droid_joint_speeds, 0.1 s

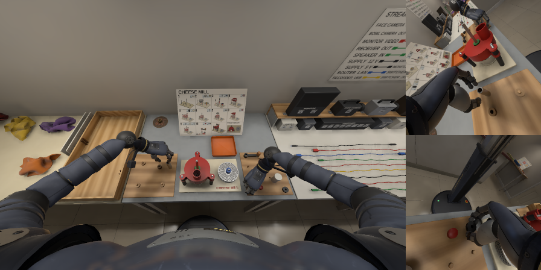R joints 27 48 -64 84 89 -77 -117, 325 -254 874, 0 0 -100, -77 64 0, 23, tips 15 28 124, 24 66 125, 6 66 125, -10 40 65, -21 39 59. L joints 24 49 -48 95 82 -56 -57, 442 201 963, 0 0 -100, -18 98 0, 29, tips 15 -24 124, 24 -69 125, 7 -69 125, -10 -40 66, -21 -39 60. Torso joints 924. Base. Head 0 54. Camera 123 0 1625, 58 0 -81, 0 -100 0

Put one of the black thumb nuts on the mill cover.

[0.01, 0.01, 0.00, 0.03, 0.00, -0.01, 0.03, 0.93, 0.000, 0.000, 0.000, 0.000, 0.000, 0.000, 0.000, -0.010, -0.001, 0.000, 0.000, -0.013, 0.003, 0.000, -0.019, 0.00, 0.00, 0.00, 0.00, 0.00, 0.00, 0.00, 0.69, 0.000, 0.000, 0.000, 0.000, 0.000, 0.000, 0.000, 0.000, 0.000, 0.000, 0.000, 0.000, 0.000, 0.000, 0.000, 0.000, 0.000, 0.000, 0.00, 0.00, 0.00]
